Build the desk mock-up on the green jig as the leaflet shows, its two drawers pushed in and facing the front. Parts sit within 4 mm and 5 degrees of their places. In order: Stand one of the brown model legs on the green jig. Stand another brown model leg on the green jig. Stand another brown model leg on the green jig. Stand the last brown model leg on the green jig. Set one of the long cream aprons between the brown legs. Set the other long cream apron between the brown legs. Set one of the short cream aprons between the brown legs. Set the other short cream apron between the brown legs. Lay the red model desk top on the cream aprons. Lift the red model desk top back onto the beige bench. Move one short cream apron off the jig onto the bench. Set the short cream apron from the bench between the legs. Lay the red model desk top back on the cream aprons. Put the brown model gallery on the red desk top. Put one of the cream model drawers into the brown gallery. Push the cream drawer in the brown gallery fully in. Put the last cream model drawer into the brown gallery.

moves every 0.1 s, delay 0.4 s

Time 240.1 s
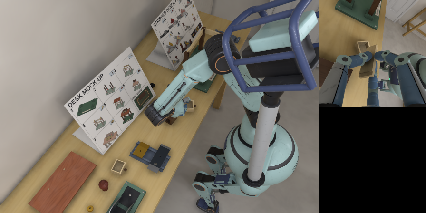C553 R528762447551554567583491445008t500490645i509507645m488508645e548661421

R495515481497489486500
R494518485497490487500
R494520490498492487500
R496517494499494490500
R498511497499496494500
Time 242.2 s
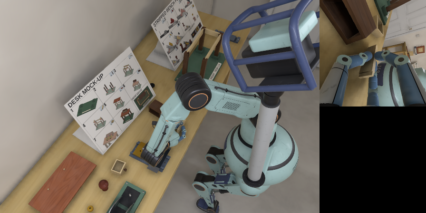C553 R524783431550535579580447472008t500490646i509507645m488508645e528685404

hold
Ri500501500
Ri499500500
hold
hold
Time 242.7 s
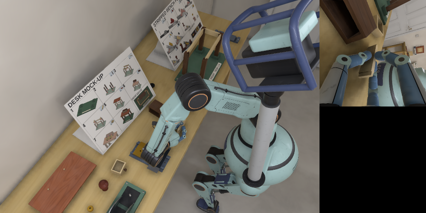C553 R524783431551534579580447472012t500488646i511507645m486509646e528685404

hold
Rt500490500i508504501m493504500
Rt500489500i509504501m492504500
Ri509504501m494503500
Ri505502501m498500501
hold
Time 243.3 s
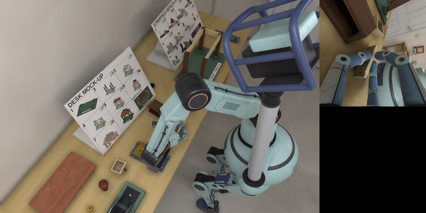C553 R524783431551534579580447472015t500485646i511508645m485510646e528685404

Rt500499501
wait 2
Ri501500500
R500498500
R500493500
R500486500500501501500
R500479501499501503500
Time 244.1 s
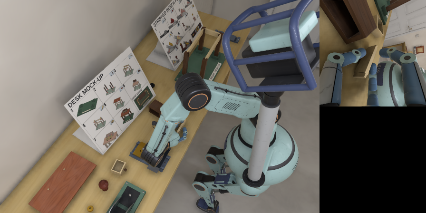C553 R524783431551534579580447472032t500476647i520512646m479512647e528685404

R500478502497502506500
R500482502496505510500
R499487504495507513500
R499490505493507515500
R500491505493507515500
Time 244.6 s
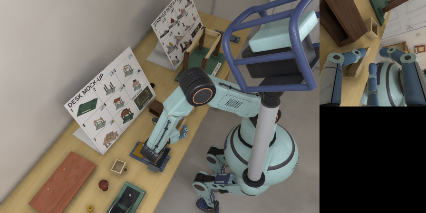C553 R524775432550539577582450472032t500476647i521512646m479512647e533677407

R499491504493508515500
R499492504493508515500
R499493505494508515500
R499493505494509516500
R498493504494509516500
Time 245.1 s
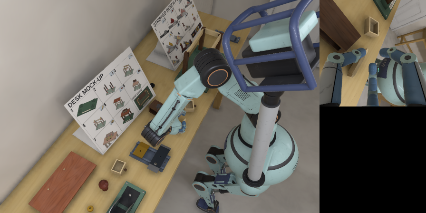C553 R524769434546561564589470465032t500476647i521512646m479512647e545664415

R499494504494509515500
R498494503494510515500
R497494503495510514500
R497495503495511514500
R497495502495511514500
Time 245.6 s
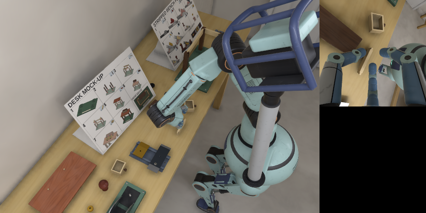C553 R523766436535580549588491453032t500476647i521512646m479512647e559654423

R497495501496511515500
R496495501496512514500
R495495500496513513500
R494495500496513513500
R494495499497513513500
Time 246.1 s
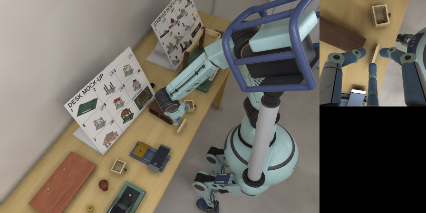C553 R520764436518592534574510434032t500476647i521512646m479512647e571648427

R495495498497514512500
R494495498497514512500
R493495498497514511500
R493495497496515510500
R493495496496516510500
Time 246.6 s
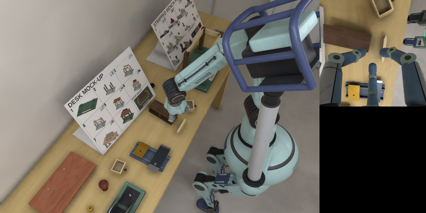C553 R517761436503597525551520416032t500476647i521512646m479512647e581645429

R494494495497516509500
R494495495497516508500
R494495496497517507500
R496496497497513506500
R498498498
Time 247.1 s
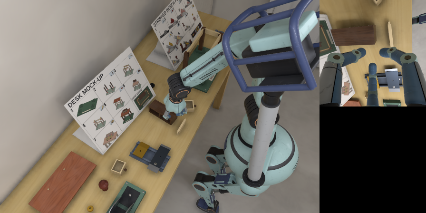C553 R513758434493598520524521405032t500476647i521512646m479512647e586644429

hold
hold
R498499499498508502500
R497498497497515505500
R496497496496517506500
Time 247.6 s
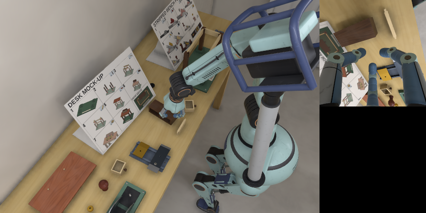C553 R511757432488598517505518402032t500476647i521512646m479512647e588644429

R497497497496517505500
R498498498496518505500
R499499498495518505500
R501500499495517504500
R502501500495517504500
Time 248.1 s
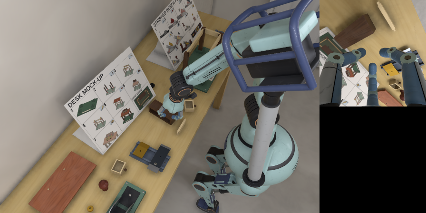C553 R510756431485598515480512403032t500476647i521512646m479512647e589643429

R503502501495518504500
R504502501495518504500
R504502501495518503500
R505503502496517503500
R505504502496517503500
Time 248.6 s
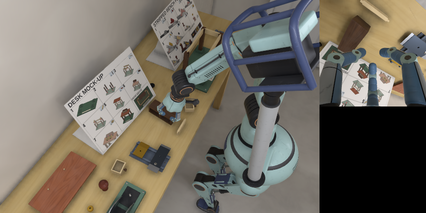C553 R511756430481598512445499417032t500476647i521512646m479512647e592643429

R506504501495518502500
R507504501495518501500
R506504502496518501500
R506504503496518501500
R507505502496518500500
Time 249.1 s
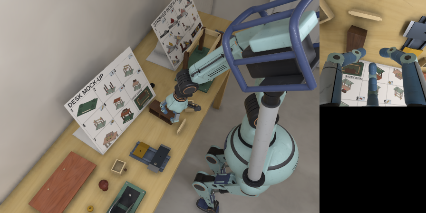C553 R513758431480597510423490437032t500476647i521512646m479512647e594643429

R507505502496518500500
R507505502496518500500
R506505503496518499500
R506505503497518498500
R506506502497518498500
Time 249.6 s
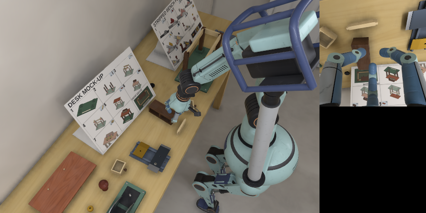C553 R517760432482598508406486468032t500476647i521512646m479512647e594643429

R505507502496518498500
R504508502496518498500
R504508501497518497500
R504508500496518496500
R503509500496517496500
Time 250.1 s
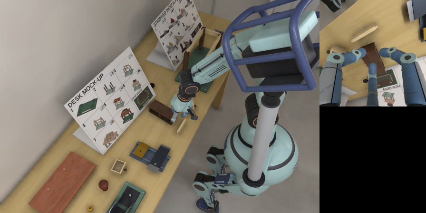C553 R520763433488599507401487503032t500476647i521512646m479512647e592643429

R503510500496517496500
R502509499497516496500
R501506499497512497500
R501504499498507498500
R501502500499503499500
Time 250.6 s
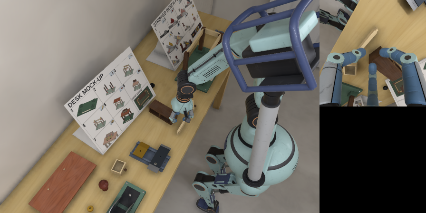C553 R522768434496600502407496537032t500476647i521512646m479512647e586644430

R500501500
hold
hold
R501503500
R503508500
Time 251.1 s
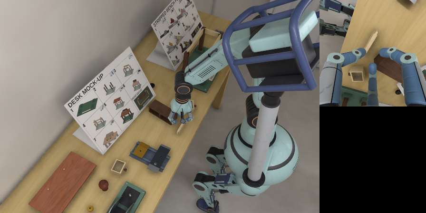C553 R523770433500600499412500548032t500476647i521512646m479512647e583645430

R504514499501500501500
R505519499501499501500
R503522500
R502522500
R500516500500500501500
R500510500
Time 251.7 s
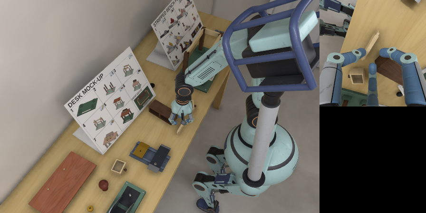C553 R524775433499600500412499548032t500476647i521512646m479512647e579646430

R501505500
hold
hold
Rt500506500i496498500m505498500
hold
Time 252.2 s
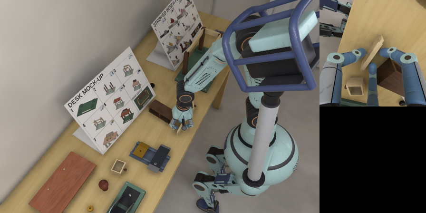C553 R525784433498600500412499547032t500476647i521512646m479512647e573648431

Rt500506500m505497500
Rt500506500i496498500m505497500
Rt500506500i496498501m505497500
Rt500506499i496497500m505497499
Rt500501499i495497500m501499499
Ri495496499
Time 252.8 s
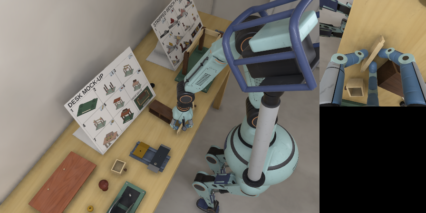C553 R525784433498600500412498547021t500482647i517510646m484509647e573648431

Ri495496499
hold
Rt500505498i497497498m504497498
Rt500509496i494495496m508494496
Rt500511495i491494494m511493494
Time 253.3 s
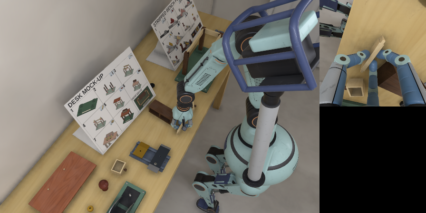C553 R525784433498600500412498547014t500484647i512508647m487508647e573648431

Rm508494495
Rt500511495i495493496m503494497
Rt500510496i494493496m505494497
hold
hold
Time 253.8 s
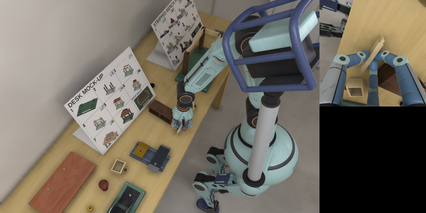C553 R525784433498600500412498547007t500485647i507507645m493507644e573648431

R500495500
R500490501500499500500
R502483505500496499500
R504477509501493499500
R506476515501489499500
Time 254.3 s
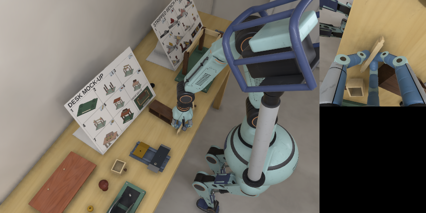C553 R525783433498600500412498547006t500485647i507507645m493507644e573648431

R507479521500485498500
R505481525500483497500
R504482526501483498500
R504483527501482498500
R505483528501482498500
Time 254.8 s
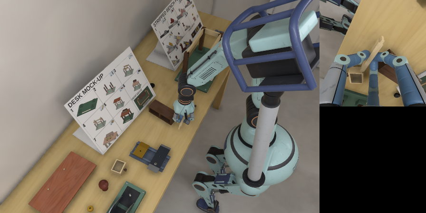C553 R527772440500600501405500532006t500485647i506507645m493507644e585644430

R504483529501482498500
R504483529501483498500
R504483529501483499500
R504483530501482499500
R505483529502482498500
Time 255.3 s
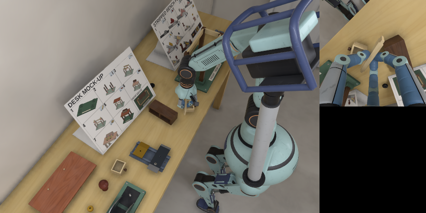C553 R529763453502600502400502502006t500485647i506507645m493507644e590643429

R506482529502482498500
R506481530501482499500
R506481530501482499500
R507481530502483498500
R508481529502483498500
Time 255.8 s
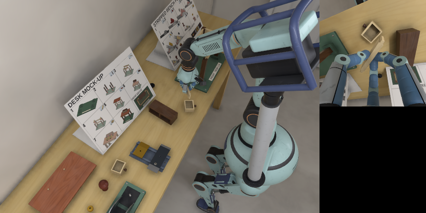C553 R532752471503600504406505466006t500485647i506507645m493507644e591643428

R508482530501482499500
R508483531501482499500
R508484532501482498500
R509486533501483499500
R510491533501484499500
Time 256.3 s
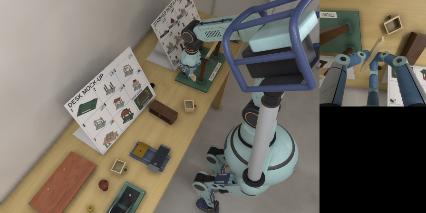C553 R536742488503600507423507437006t500485647i506507645m493507644e591643429

R511495532501484499500
R509498525500488499500
R506500516500493499500
R503500508
hold
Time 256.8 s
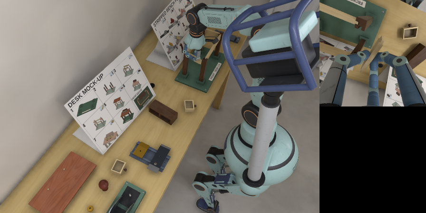C553 R540736504502600509445508417006t500485647i506507645m493507644e587644434

R500500500501500500500
hold
R500501499
R501503499502500501500
R502506499503500502500
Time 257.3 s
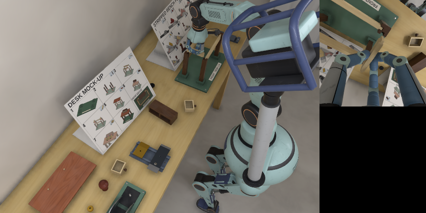C553 R542736510502600509453509412006t500485647i506507645m493507644e586645436

R502506499
R502504500501500501500
R502504500
R502504499
R501504499500500499500
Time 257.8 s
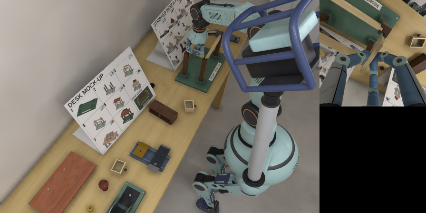C553 R543737510500599512453511412006t500485647i506507645m493507644e587644434

R500504500
R499504501499500498500
R498504501498500496500
hold
hold
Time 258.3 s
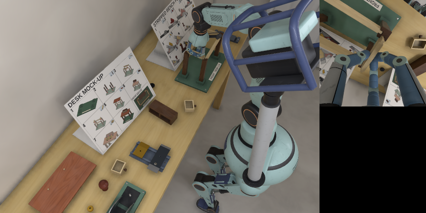C553 R544740510501599512453511412006t500485647i506507645m493507644e587645435

hold
hold
hold
R500502500
R500505500
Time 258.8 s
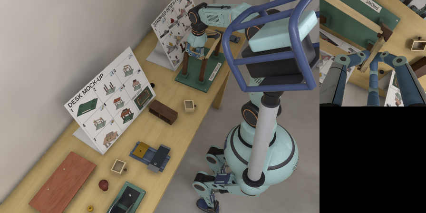C553 R543741510504599511453511412006t500485647i506507645m493507644e585645437

R500508500499500500500
R500510500
R500509500
R500507500t500507496i495495496m504496497
Rt500502499i498498499m501499499
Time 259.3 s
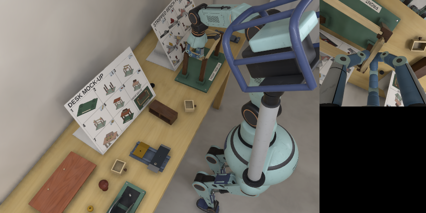C553 R543743510504599510453511412006t500485647i506507645m493507644e585645438

Rt500499500i501501500m499501500
Rt500497500i503502500m497502500
Rt500495500i505502500m495502500
Rt500489499i514506501m487506501
Rt500492500i512505502m489504502
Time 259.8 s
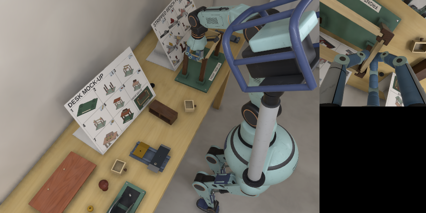C553 R543746510504599510453511412008t500484647i507507645m493507644e584646439

Rt500496500m492503502
Ri504501501m496501501
hold
hold
hold
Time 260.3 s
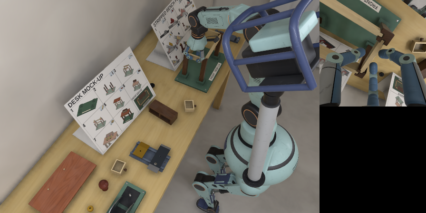C553 R543746510504599510453511412032t500474647i520513646m481512646e584646439

R500495500
R499490499t500495499i505503500m495503500
R496483496501500501500t500483499i516509500m484509500
R491479493502500503500t500472500i525514500m475514501
R480484487504499507500t500466500i531517500m469517500
R468493480506498510500t500464500i533519500m467519500
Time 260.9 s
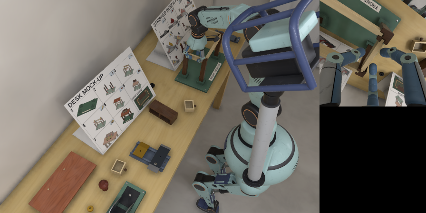C553 R543744510504599510453511412036t500473647i522513647m478513646e584646438

R460499475508498513500t500466496i532519495m467519495
R457502472508499515500t500470491i529517489m470517489
R458504471507498516500t500480491
R458505471506498516500t500489493
R458505471505498517500t500495497
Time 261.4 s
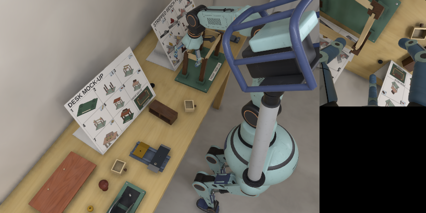C553 R529737501490598519453512412136t500423647i565538647m434538647e590643430

R457505470504497517500
R459506470503496517500i501500499
R462506472502496516500
R472504479501496513500t500501500
R482503486500497509500
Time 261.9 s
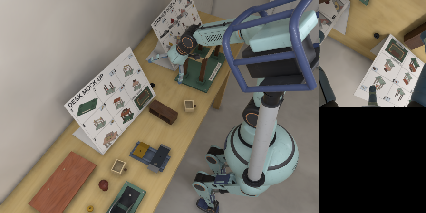C553 R506739485461588529453508412142t500402637i583549637m416549637e594643427

R491502492
hold
hold
hold
hold
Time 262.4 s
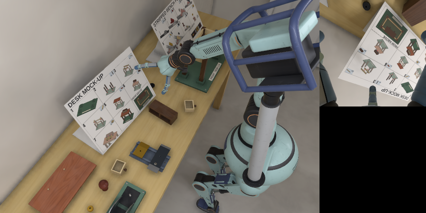C553 R492741476444578528457501410142t500403637i584548637m415549637e592643428

B501503500
B503508500
B505514500
B507520500
B509524500
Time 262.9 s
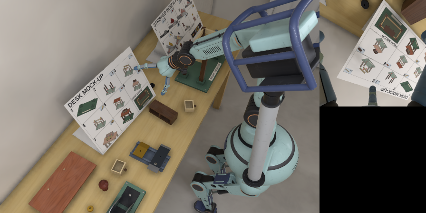C553 R492741475444578528457501410142t500403637i584548637m415549637e592643428

B510528500
B511531500
B512533500
B512535500
B513536501
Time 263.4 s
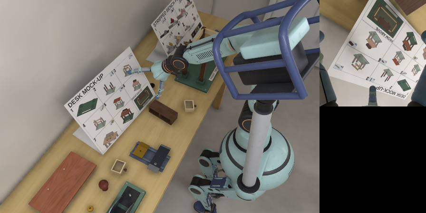C553 R482741466444578527457501410142t500403637i584548637m415549637e583643420

B513535501
B512534500
B511532500
B510529500
B509525500
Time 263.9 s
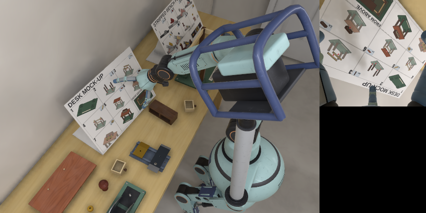C553 R466741452444578528457501410142t500403637i584548637m415549637e568643406

B507520500
B505515500
B503509500
B502504500
hold
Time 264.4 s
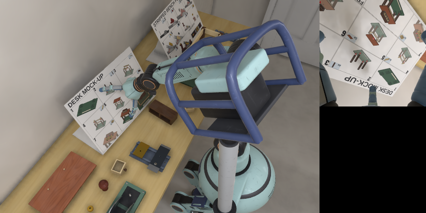C553 R456741442444578528457501410142t500403637i584548637m415549637e557643396

hold
hold
hold
hold
hold
